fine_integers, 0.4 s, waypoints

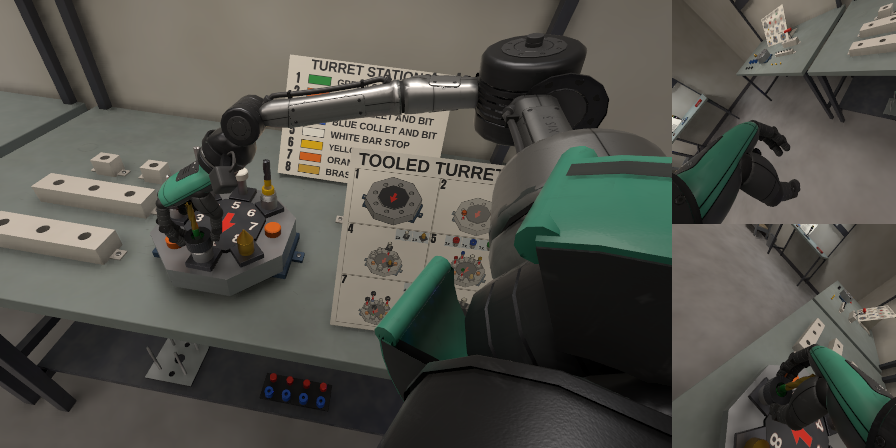R 498 -245 122, -1 -2 -100, 72 69 -2, 34, tips 14 19 124, 24 68 125, 6 67 125, -9 40 57, -21 40 52. L 455 406 291, -1 1 -100, -100 -1 1, 43, tips 15 -17 125, 24 -76 125, 6 -76 125, -10 -41 66, -22 -39 59. Base. Head -51 38. Camera 97 -68 511, 43 -61 -66, -78 -63 8
49804,-24541,12215,-12312,-28900,346,3366,1352,1930,12431,2372,6848,12526,588,6746,12521,-937,4044,5723,-2119,4019,5222,45507,40585,29141,22332,-22090,-256,4334,1529,-1739,12453,2373,-7578,12545,640,-7568,12542,-1010,-4063,6630,-2151,-3855,5947,0,0,0,-8942,6642

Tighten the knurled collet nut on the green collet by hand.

49781,-24485,12190,-21137,-23176,334,1875,1890,3936,12024,2290,5840,12325,580,6019,12222,-999,4297,5578,-2131,4142,5102,45498,40627,29137,22336,-22093,-250,4332,1534,-1745,12454,2370,-7581,12543,634,-7612,12523,-1015,-4073,6609,-2099,-3863,5922,-6,4,2,-8940,6641
